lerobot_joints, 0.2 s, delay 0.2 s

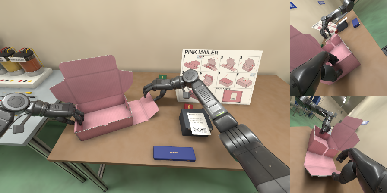R joints 55 18 -36 63 96 -71 -65, 569 -32 80, 6 46 -89, 11 88 46, 43, tips 17 20 124, 23 78 125, 6 78 125, -10 40 66, -21 39 59. L joints 20 58 -11 96 101 -76 -61, 423 320 51, 8 -18 -98, -32 93 -20, 3, tips 16 -43 123, 25 -62 125, 5 -62 124, -10 -44 57, -22 -41 51. Torso joints 308. Base. Head 0 42. Camera 87 -1 544, 72 0 -69, 0 -100 0
{"right_j1.pos": 54.7, "right_j2.pos": 18.0, "right_j3.pos": -36.0, "right_j4.pos": 63.5, "right_j5.pos": 96.1, "right_j6.pos": -70.6, "right_j7.pos": -64.6, "right_grip.pos": 45, "right_thumb_x.pos": 16.9, "right_thumb_y.pos": 20.0, "right_thumb_z.pos": 124.3, "right_index_x.pos": 23.3, "right_index_y.pos": 77.6, "right_index_z.pos": 125.3, "right_middle_x.pos": 6.5, "right_middle_y.pos": 77.9, "right_middle_z.pos": 125.4, "right_ring_x.pos": -10.2, "right_ring_y.pos": 40.4, "right_ring_z.pos": 66.0, "right_little_x.pos": -21.4, "right_little_y.pos": 38.5, "right_little_z.pos": 59.2, "left_j1.pos": 20.1, "left_j2.pos": 57.6, "left_j3.pos": -10.6, "left_j4.pos": 96.0, "left_j5.pos": 101.4, "left_j6.pos": -76.5, "left_j7.pos": -60.9, "left_grip.pos": 3, "left_thumb_x.pos": 15.7, "left_thumb_y.pos": -43.4, "left_thumb_z.pos": 122.7, "left_index_x.pos": 24.6, "left_index_y.pos": -61.6, "left_index_z.pos": 125.1, "left_middle_x.pos": 5.4, "left_middle_y.pos": -61.5, "left_middle_z.pos": 124.1, "left_ring_x.pos": -10.0, "left_ring_y.pos": -43.7, "left_ring_z.pos": 57.4, "left_little_x.pos": -21.9, "left_little_y.pos": -41.5, "left_little_z.pos": 51.0, "t1.pos": 308.2, "forward.pos": 0.0, "left.pos": 0.0, "turn_left.pos": 0.0, "pan.pos": -0.1, "tilt.pos": 42.0}

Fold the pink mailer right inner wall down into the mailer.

{"right_j1.pos": 55.2, "right_j2.pos": 19.8, "right_j3.pos": -36.5, "right_j4.pos": 60.3, "right_j5.pos": 96.8, "right_j6.pos": -70.8, "right_j7.pos": -64.4, "right_grip.pos": 40, "right_thumb_x.pos": 20.5, "right_thumb_y.pos": 24.9, "right_thumb_z.pos": 123.2, "right_index_x.pos": 23.3, "right_index_y.pos": 77.7, "right_index_z.pos": 125.3, "right_middle_x.pos": 6.6, "right_middle_y.pos": 77.7, "right_middle_z.pos": 125.4, "right_ring_x.pos": -10.2, "right_ring_y.pos": 40.4, "right_ring_z.pos": 66.2, "right_little_x.pos": -21.0, "right_little_y.pos": 38.6, "right_little_z.pos": 58.7, "left_j1.pos": 19.7, "left_j2.pos": 57.1, "left_j3.pos": -11.3, "left_j4.pos": 95.3, "left_j5.pos": 100.9, "left_j6.pos": -76.5, "left_j7.pos": -61.2, "left_grip.pos": 0, "left_thumb_x.pos": 20.3, "left_thumb_y.pos": -75.4, "left_thumb_z.pos": 103.9, "left_index_x.pos": 20.8, "left_index_y.pos": -42.9, "left_index_z.pos": 117.4, "left_middle_x.pos": 5.3, "left_middle_y.pos": -45.8, "left_middle_z.pos": 116.3, "left_ring_x.pos": -10.0, "left_ring_y.pos": -43.1, "left_ring_z.pos": 56.5, "left_little_x.pos": -21.4, "left_little_y.pos": -41.1, "left_little_z.pos": 51.4, "t1.pos": 307.2, "forward.pos": 0.0, "left.pos": 0.1, "turn_left.pos": 0.0, "pan.pos": 0.0, "tilt.pos": 42.0}
